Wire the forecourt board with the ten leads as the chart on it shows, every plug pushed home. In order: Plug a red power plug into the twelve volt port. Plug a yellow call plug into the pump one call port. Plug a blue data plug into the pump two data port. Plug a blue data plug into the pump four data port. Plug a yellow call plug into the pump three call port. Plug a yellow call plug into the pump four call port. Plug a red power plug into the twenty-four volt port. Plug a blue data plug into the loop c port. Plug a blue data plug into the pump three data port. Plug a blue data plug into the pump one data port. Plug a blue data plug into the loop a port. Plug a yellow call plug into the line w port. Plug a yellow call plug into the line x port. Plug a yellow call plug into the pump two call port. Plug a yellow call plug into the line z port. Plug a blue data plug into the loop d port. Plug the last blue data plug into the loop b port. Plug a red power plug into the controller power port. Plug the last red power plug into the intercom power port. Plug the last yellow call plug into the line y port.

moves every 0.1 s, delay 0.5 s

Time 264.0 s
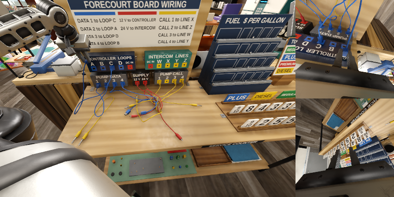C544 R624562273534577554415500553028e616530172 L423560382497590544400500491015e389529298 E532543

L500523503
L499524504
L499522504499500501500
L499516505
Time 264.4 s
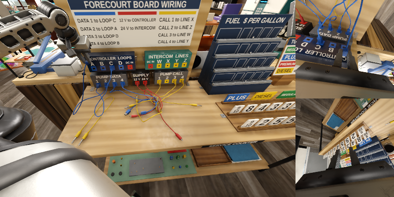C544 R624562273534577554415500553028e616530173 L423563382497590544400500491015e389529298 E532543

L500510507
L500505509
L499502509
L499500509501500500500
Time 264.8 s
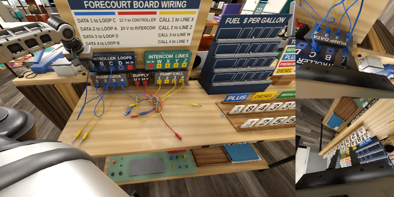C544 R624562273534577554415500553028e616530172 L423572384496590543400500491015e389529297 E532543

L499500509
L499501512
L499501513502500500500
L499501513
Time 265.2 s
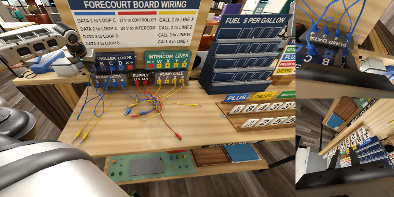C544 R624562273534577554415500553028e616530172 L423576387496590543400499491015e390530300 E532543

L499501515
hold
L499501511
hold
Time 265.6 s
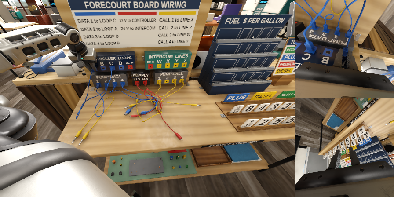C544 R624562273534577555415500553028e616530173 L422576390496591542400499492015e392532303 E532543

hold
L499501510
L499501507
L500500505502500500500
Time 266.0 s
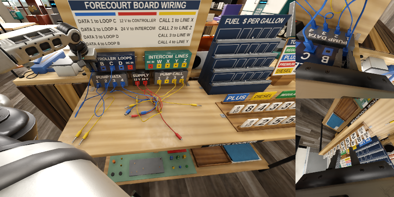C544 R624562273534577555415500553028e616531173 L422576391496591542400499492015e393533304 E532543

L500500504
L500500503
hold
hold
L500500503501500500512
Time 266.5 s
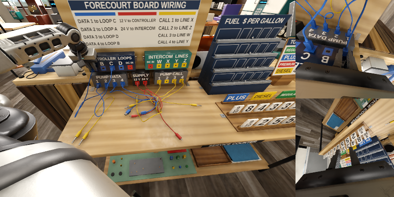C544 R624562273534577555415500553028e616530173 L422576391496590542400499492015e392532303 E532543

hold
hold
hold
hold
L500499499
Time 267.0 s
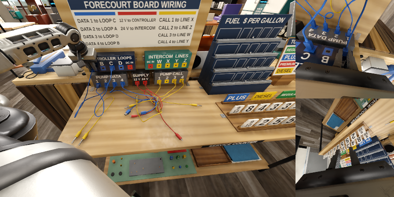C544 R624562273534577554415500553028e616530173 L422576390496590543400499492015e392532303 E532543

L500496496
L501491492
L504485488501501499500
L508481485501504500500
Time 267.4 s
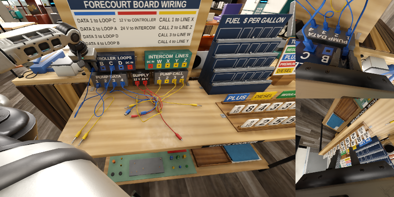C544 R624562273534577554415500553028e616530172 L422576391496590543400499492027e392532303 E532543

L515481483502506500500
L524484484503509500500
L533489484504511500500
L540493484505512500500
